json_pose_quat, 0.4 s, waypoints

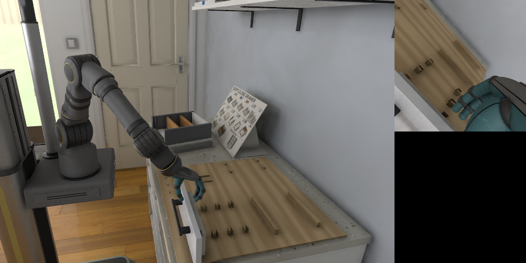R 401 -320 145, 0 0 -100, 100 -1 0, 28, tips 12 19 104, 18 60 105, 3 60 105. Base. Camera 250 -988 627, 23 90 -37, 97 -24 2
{"arm": {"position": [0.401, -0.320, 0.145], "rotation": [0.001, -0.712, -0.702, 0.001], "gripper": 0.028, "thumb": [0.012, 0.019, 0.104], "index": [0.018, 0.060, 0.105], "middle": [0.003, 0.060, 0.105]}, "base": [0.000, 0.000, 0.000]}

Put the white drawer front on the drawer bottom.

{"arm": {"position": [0.401, -0.319, 0.111], "rotation": [0.000, -0.714, -0.700, 0.001], "index": [0.018, 0.059, 0.105], "middle": [0.003, 0.059, 0.105]}}
